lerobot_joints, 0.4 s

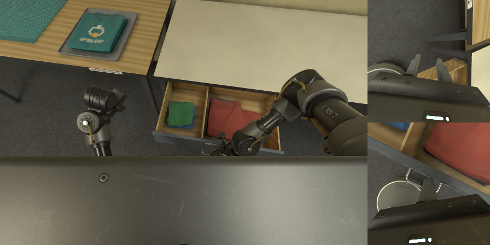R joints 61 18 -145 114 -14 -71 127, 308 -170 93, 42 7 -90, 47 -87 15, 0. L joints 3 -5 14 118 -33 -96 72, 477 287 238, 42 7 -91, 75 -58 30, 40. Torso joints 815. Base. Head 0 66. Camera 109 0 866, 41 0 -91, 0 -100 0
{"right_j1.pos": 61.4, "right_j2.pos": 17.9, "right_j3.pos": -145.0, "right_j4.pos": 113.5, "right_j5.pos": -14.4, "right_j6.pos": -71.0, "right_j7.pos": 127.0, "right_grip.pos": 0, "left_j1.pos": 2.7, "left_j2.pos": -5.0, "left_j3.pos": 14.3, "left_j4.pos": 118.3, "left_j5.pos": -32.6, "left_j6.pos": -95.6, "left_j7.pos": 71.6, "left_grip.pos": 36, "t1.pos": 814.6, "forward.pos": 0.0, "left.pos": 0.0, "turn_left.pos": 0.0, "pan.pos": 0.0, "tilt.pos": 66.0}

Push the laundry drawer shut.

{"right_j1.pos": 62.1, "right_j2.pos": 19.7, "right_j3.pos": -144.6, "right_j4.pos": 111.5, "right_j5.pos": -9.2, "right_j6.pos": -69.9, "right_j7.pos": 122.7, "right_grip.pos": 0, "left_j1.pos": 2.8, "left_j2.pos": -4.9, "left_j3.pos": 14.2, "left_j4.pos": 118.3, "left_j5.pos": -32.6, "left_j6.pos": -95.6, "left_j7.pos": 71.7, "left_grip.pos": 36, "t1.pos": 814.5, "forward.pos": 0.0, "left.pos": 0.0, "turn_left.pos": 0.0, "pan.pos": 0.1, "tilt.pos": 65.9}
